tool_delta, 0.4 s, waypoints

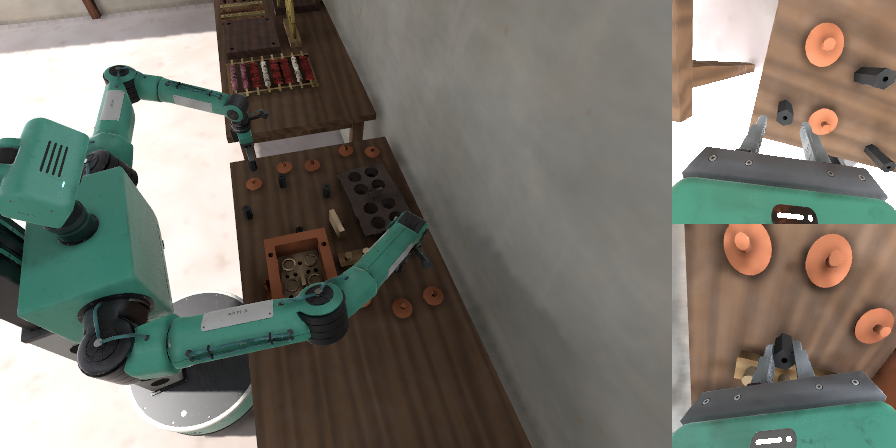R 203 989 521, 0 100 0, -76 0 -65, 26. L -337 958 989, 0 100 -1, 37 -1 -93, 50. Base. Camera 1788, 0 83 56, 100 0 0

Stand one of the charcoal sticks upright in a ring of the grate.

R476626400500499444488 L500501499 B500500500
